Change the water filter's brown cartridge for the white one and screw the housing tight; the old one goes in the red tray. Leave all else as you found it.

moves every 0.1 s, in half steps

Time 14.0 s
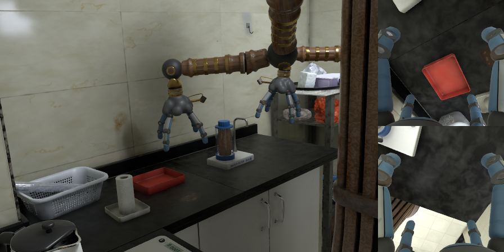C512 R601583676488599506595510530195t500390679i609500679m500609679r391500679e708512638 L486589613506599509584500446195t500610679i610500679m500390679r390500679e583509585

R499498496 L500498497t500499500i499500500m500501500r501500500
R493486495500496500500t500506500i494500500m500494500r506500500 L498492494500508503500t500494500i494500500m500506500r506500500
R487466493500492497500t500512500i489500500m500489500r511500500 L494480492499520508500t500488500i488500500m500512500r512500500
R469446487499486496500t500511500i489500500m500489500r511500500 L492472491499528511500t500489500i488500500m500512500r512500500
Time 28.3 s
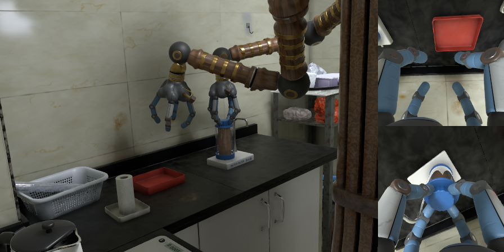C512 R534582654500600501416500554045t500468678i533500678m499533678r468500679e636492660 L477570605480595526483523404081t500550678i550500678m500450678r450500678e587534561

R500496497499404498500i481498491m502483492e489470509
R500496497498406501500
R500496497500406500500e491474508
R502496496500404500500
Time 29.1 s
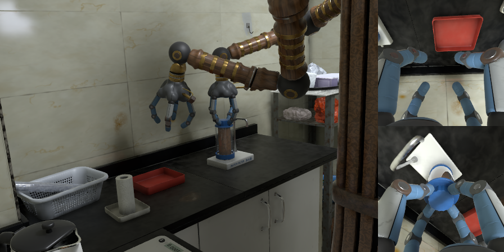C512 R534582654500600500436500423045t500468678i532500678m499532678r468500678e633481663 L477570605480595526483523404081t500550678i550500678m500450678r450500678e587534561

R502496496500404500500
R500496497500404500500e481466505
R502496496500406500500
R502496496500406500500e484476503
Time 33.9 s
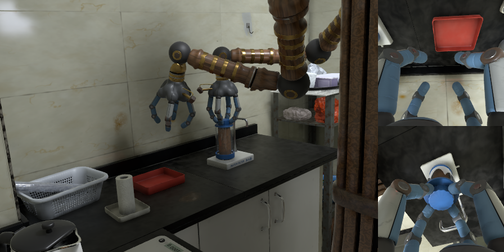C512 R534581654499600500544500590046t500467679i534500679m500533680r467500679e639511650 L477570605480595526483523404081t500550678i550500678m500450678r450500678e587534561

Rt500514493i478500489m500477488r520500490
Rt500513494i481500491m500479490r517501492
Rm500480490
R502496499t500512494
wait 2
R500496497500470500500e493480511
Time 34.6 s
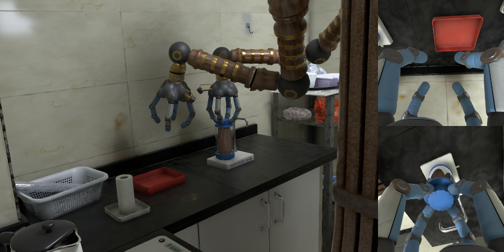C512 R534582654499600500541500591044t500467678i533500678m499532678r468499678e639511650 L477570605480595526483523404081t500550678i550500678m500450678r450500678e587534561

R500494497500438500500t500513493i480500490m501479489r518501491
R502494499500418500500
R502494499500406500500t500514494i479500490m501478489r519501491e493462523
R500494497500402500500t500515493i478500489m501476488r521501490
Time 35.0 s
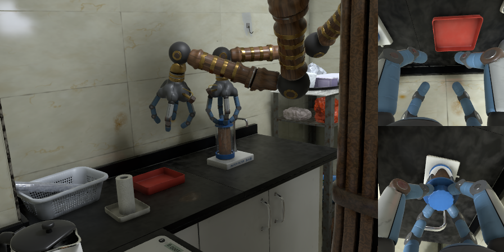C512 R534581654500600500478500597044t500467678i533500678m500531678r469499678e639505654 L477570605480595526483523404081t500550678i550500678m500450678r450500678e587534561

R502494496500400500500t500516492i477500488m501475487r521501489e491460520
R502494496500400500500
R502494496500402500500m501476487e488462517
R503494497500402500500t500515493i477499488
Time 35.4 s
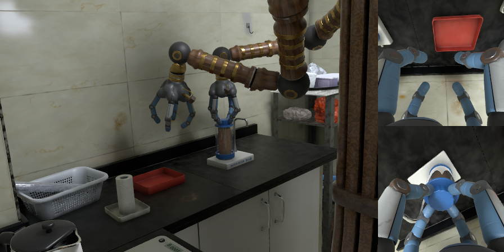C512 R534581654499600500417500556044t500468678i532500678m499531678r469499678e638496658 L477570605480595526483523404081t500550678i550500678m500450678r450500678e587534561

R503494497500400500500
R503494497500400500500m502474487e484466513
R503494497502404499500
R503494497502406499500
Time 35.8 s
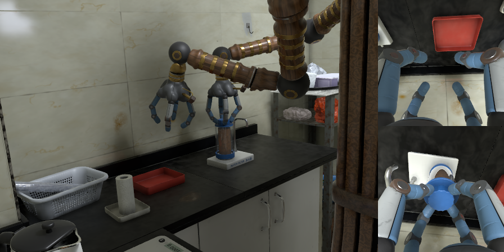C512 R534581654499600500401500484044t500468677i532501678m500532678r469500678e636490661 L477570605480595526483523404081t500550678i550500678m500450678r450500678e587534561

R503494497499404498500e485474507
R503494497499404498500
R503494497500406500500e488472507
R503494497500406500500
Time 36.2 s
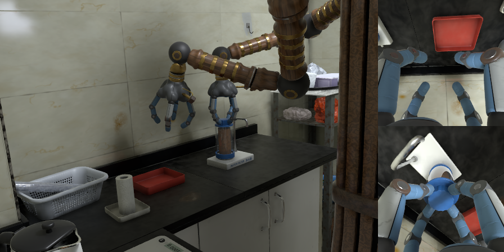C512 R534581654500600499437499423044t500468678i532500678m499532678r468499678e635484663 L477570605480595526483523404081t500550678i550500678m500450678r450500678e587534561

R503494497502406499500e488476504
R503494497502406499500
R504494499500404500500e488476504
R503494500500404500500m503475487r521502490
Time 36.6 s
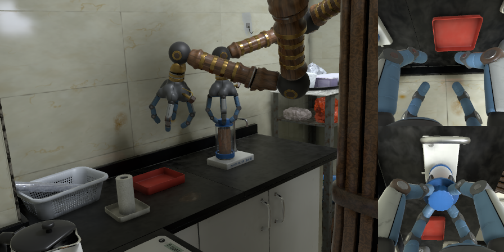C512 R534581654500600500504500400044t500468678i532500678m499531678r468499678e633479664 L477570605480595526483523404081t500550678i550500678m500450678r450500678e587534561

R502494499500406500500e485470504
R503494500500406500500e484462505
R503494500502406499500
R502494499502410499500t500508497i487499495m502486494r512501495
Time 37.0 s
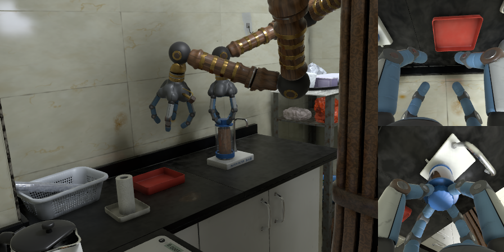C512 R534581654500600500569500427044t500468678i532500678m499531678r468499678e631472665 L477570605480595526483523404081t500550678i550500678m500450678r450500678e587534561

R503494500500420500500t500501500i499500500m500498500r501500500e493486501
R503494500500440500500t500499500i501500500m500501500r499500500
R502496499500470500500t500499500i501500500m500501500r499500500
Rt500499499i502500499m501502499r499501499
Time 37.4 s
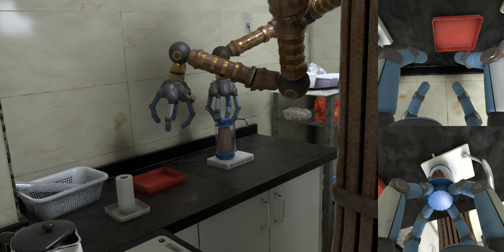C512 R534580654500600500590500456048t500465679i534500678m498533679r466498679e630470665 L477570605480595526483523404081t500550678i550500678m500450678r450500678e587534561

Rt500498499i503500499m501502499r499501499
Rt500495500i506500500m501507500r495501500
Rr494501500
R500498497501502502500
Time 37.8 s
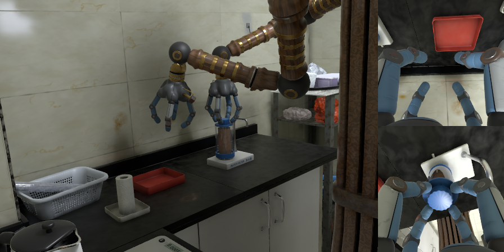C512 R534580654500600500590500456058t500461678i538500678m499539679r461499678e630470665 L477570605480595526483523404081t500550678i550500678m500450678r450500678e587534561

R499496496501504502500r498501500
R499496496500522500500i501500501e505522496
R500496497500560500500e509546492
R502500499500588500500r500500501
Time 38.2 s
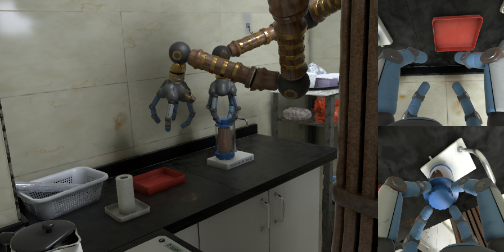C512 R534580654500600500578500437061t500460678i540501679m499540679r459500678e632474665 L477570605480595526483523404081t500550678i550500678m500450678r450500678e587534561

R502500499500596500500
R500500497502596499500m501500500e499522493
R499500496502596499500
R499498496500596500500e499522493
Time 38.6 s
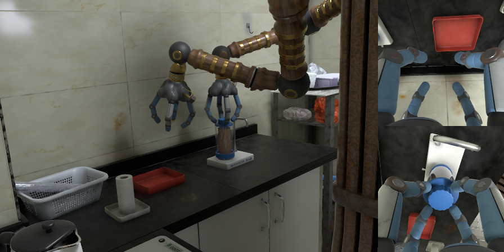C512 R534580654500600500515500401061t500460678i540501679m500540679r459500679e634480664 L477570605480595526483523404081t500550678i550500678m500450678r450500678e587534561

R502498496500596500500
R500498497500596500500
R502500499500596500500e501526492
R502500499500596500500
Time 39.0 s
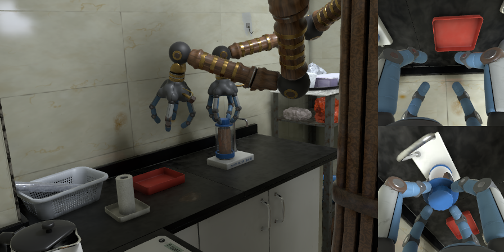C512 R534580654500600500445500417061t500460678i540501679m500540679r459500679e635486662 L477570605480595526483523404081t500550678i550500678m500450678r450500678e587534561

R500500497500596500500e501524492
R499500496500596500500
R500498497500596500500
R500498497500596500500e500530487
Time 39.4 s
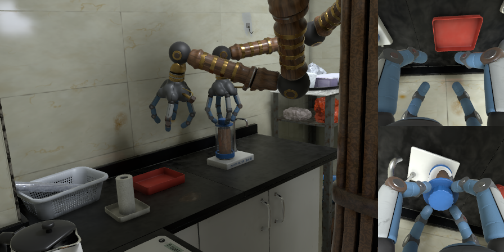C512 R534580654500600499403500476061t500460678i540501679m500540679r459500679e637492660 L477570605480595526483523404081t500550678i550500678m500450678r450500678e587534561

R500500497502594499500
R500500497500594500500
R500500497500596500500e500532484
R500498497500598500500
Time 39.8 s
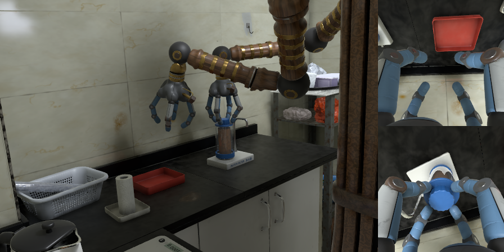C512 R534581654500600499412500547061t500460678i540501679m500540679r459500679e638499657 L477570605480595526483523404081t500550678i550500678m500450678r450500678e587534561

R500498497500600500500e498532481
R500500497502600499500
R500500497502600499500e495534478
R499500496500594500500e497520487
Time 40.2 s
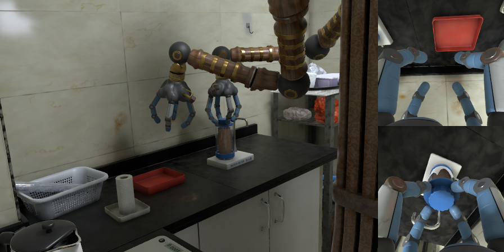C512 R534581654500600499478501598061t500460678i540501679m500540679r459500679e638507652 L477570605480595526483523404081t500550678i550500678m500450678r450500678e587534561

R500498497501586502500
R500500497503582500500t500502501i496499500m500497500r504500500e496522485
R500500497502572499500t500507501i491499500m500491500r509500500
R500498497500558500500t500503500i498500499m500498499r502500499
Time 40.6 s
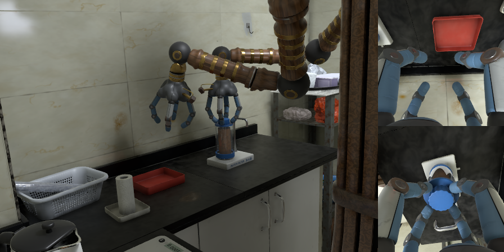C512 R534581654500600500535500594052t500464679i535500679m500536679r464500679e638512649 L477570605480595526483523404081t500550678i550500678m500450678r450500678e587534561

R500498497500532500500t500507497i489500496m500489496r511500496
R500500497500510500500t500515493i478500490m500478490r522500490
R502498499t500522489i467500483m500468484r532500484
Rt500521490i467501483m500469484r531500484
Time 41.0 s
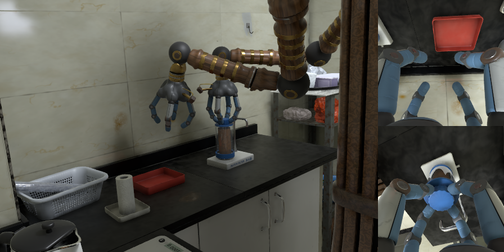C512 R534581654500600500544500590044t500468677i533499678m500532677r469500677e638514648 L477570605480595526483523404081t500550678i550500678m500450678r450500678e587534561

R500498497501494502500
R500496497500470500500e496480511
R500496497500440500500
R500498497500418500500i468500482e495466522
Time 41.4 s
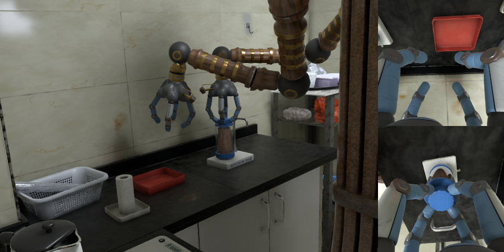C512 R534581654500600500514500599044t500468677i532500678m500532677r469500677e638511650 L477570605480595526483523404081t500550678i550500678m500450678r450500678e587534561

R500496497500406500500
R500496497500402500500e496462524
R500496497500402500500
R500498497500400500500e495462519
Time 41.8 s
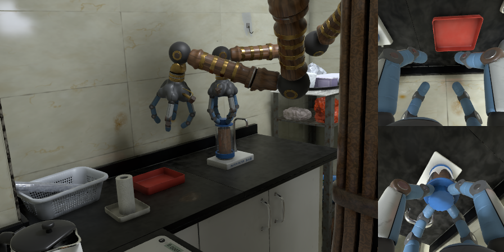C512 R534581654500600500443500582044t500468677i532500678m500532677r469500677e638503655 L477570605480595526483523404081t500550678i550500678m500450678r450500678e587534561

R500498497500400500500
R500496497500402500500e493464516
R500496497500402500500
R500498497500400500500e490466513
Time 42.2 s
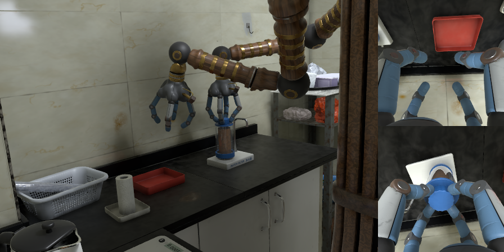C512 R534581654500600500402500521044t500468677i532500678m499532677r469500677e637495659 L477570605480595526483523404081t500550678i550500678m500450678r450500678e587534561

R502496496500400500500
R502496496500402500500m502469483r531501483
R502498496499404498500e488470510
R502498496499404498500
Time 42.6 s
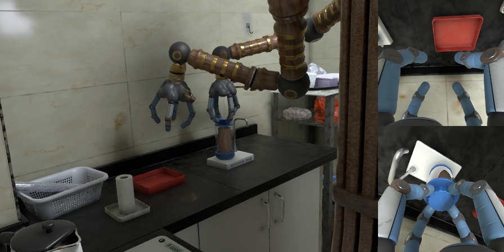C512 R534580654500600500414500449044t500469677i532500678m500532677r469500677e636488661 L477570605480595526483523404081t500550678i550500678m500450678r450500678e587534561

R502496496500404500500
R502496496500406500500e489474506
R502498496500406500500
R502498496500404500500
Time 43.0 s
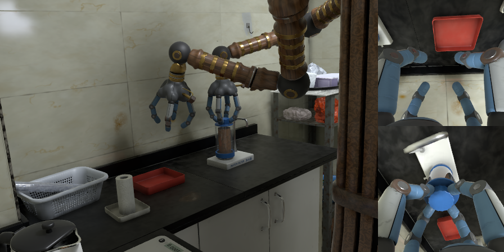C512 R534580654500600500461500408044t500468677i532500678m500532677r469500677e634482663 L477570605480595526483523404081t500550678i550500678m500450678r450500678e587534561

R502496496500404500500e485478504
R502498496500406500500
R503498497500406500500
R502496496502406499500e484478503
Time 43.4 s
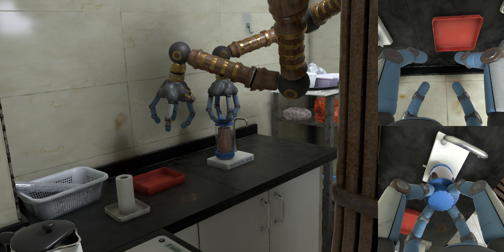C512 R534580654500600500541500409044t500468678i532500678m500532677r469500677e633478664 L477570605480595526483523404081t500550678i550500678m500450678r450500678e587534561

R502498496502406499500e478462505
R503498497500410500500
R502496499500420500500e488480502
R502496499500444500500
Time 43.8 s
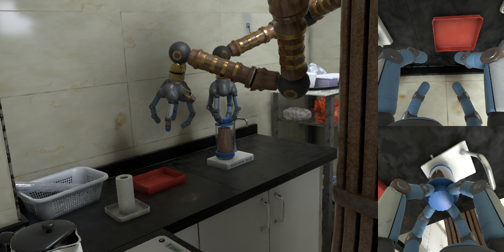C512 R534580654500600500587500451044t500468678i532499678m500532677r469500677e631471665 L477570605480595526483523404081t500550678i550500678m500450678r450500678e587534561

R502494499500474500500
R500488497
R499484498
R500486497
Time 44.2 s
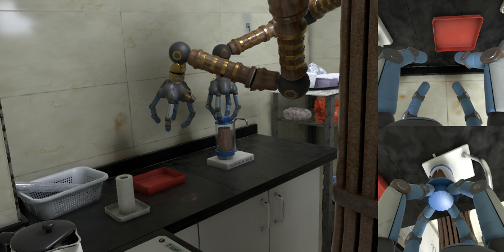C512 R534578654499600500590501456044t500468678i532499678m500532677r469500677e631470666 L477570605480595526483523404081t500550678i550500678m500450678r450500678e587534561

R500492497
R500496497
hold
hold
R500478497
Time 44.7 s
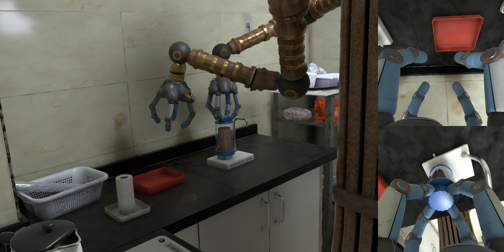C512 R534578654500600500590500456044t500468678i532499678m500532677r469500677e631470666 L477570605480595526483523404081t500550678i550500678m500450678r450500678e587534561

R500456497
R500430497
R500410497e502448509
R500396497
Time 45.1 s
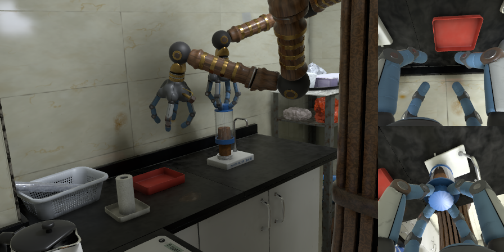C512 R534561654499600500590501456044t500468678i532499678m500532677r469500677e633462668 L477570605480595526483523404081t500550678i550500678m500450678r450500678e587534561

R500392497 L502498499
R506392501500500497500e507446505 L516500510502504499500
R515396503500502497500e515440506 L536500525502508499500
R543418511503510503500e546448509 L558498543501514502500
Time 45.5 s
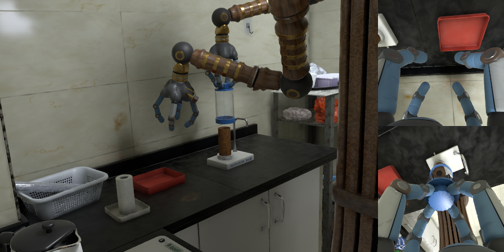C512 R536539655499600501589501455044t500468678i532499678m500532677r469500677e637448669 L482570610482594527480524405081t500550678i550500678m500450678r450500678e589534560

R572444519506520508500 L575498557501518502500e537494488
R597470527509524508500 L583496564501520502500e537488488
R604486529509526508500 L584496565501520502500e535486489
R604498529508526506500 L583502564502520499500e531492493
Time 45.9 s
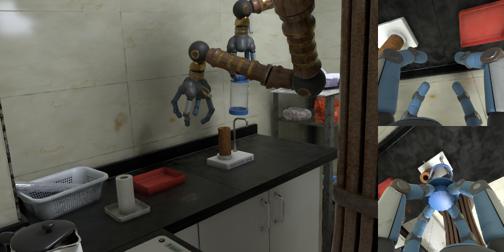C512 R557533662493599509579511439044t500468678i532499678m500532677r469500677e659440672 L500570624485594530465524409081t500550678i550500678m500450678r450500678e599533557

R599494530508526506500 L582498565502520499500e527490496
R598494528509526508500i468502482 L577500563502520499500e525490495
R600494527509524508500e611504481 L579500562503520500500e523490497
R602494527509524508500e611506474 L581498561503520500500e521488501
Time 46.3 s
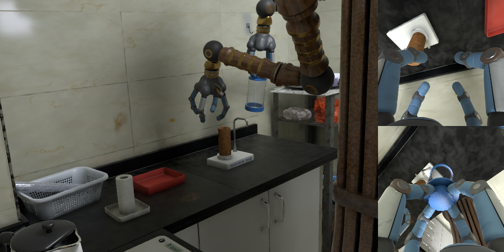C512 R579533669489598517565520426044t500468678i532499678m500532677r469500677e684439669 L518570639490594533452524416081t500550678i550500678m500450678r450500678e605531555

R602494527509526508500e607500470 L582500562503520500500e518488503
R600494527511526507500e602496463 L574514559503520500500e514490501
R593494525511524507500e596500460 L565530551503518500500
R572496519507518505500e575500465 L538540528502510499500
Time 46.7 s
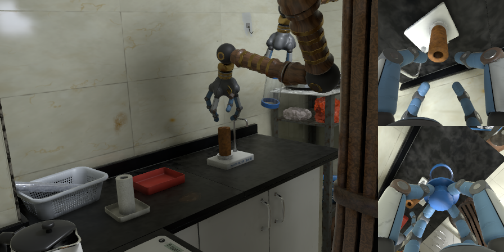C512 R601532676487596526548529417044t500468678i532499678m500532677r469500677e708438661 L534575652494594535441524423081t500550678i550500678m500450678r450500678e609529554

R549496512504512502500 L512540508
R522496505503506500500 L497526497
hold
hold
